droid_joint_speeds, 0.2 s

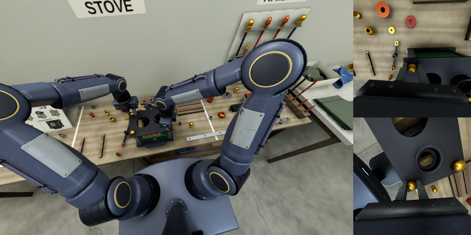R joints -25 29 13 116 -28 52 -12, 344 -29 197, 0 0 -100, 94 -35 0, 25. L joints 3 31 19 100 -35 59 28, 463 160 197, 1 0 -100, -11 -99 0, 25. Torso joints 478. Base. Camera 41 -14 758, 52 -11 -85, -20 -98 0

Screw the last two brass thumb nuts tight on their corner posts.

[-0.41, -0.04, -0.49, 0.01, 0.26, -0.09, 1.99, 1.00, 0.40, 0.09, 0.56, 0.00, -0.31, 0.16, -1.95, 1.00, -0.002, 0.000, 0.000, 0.00]
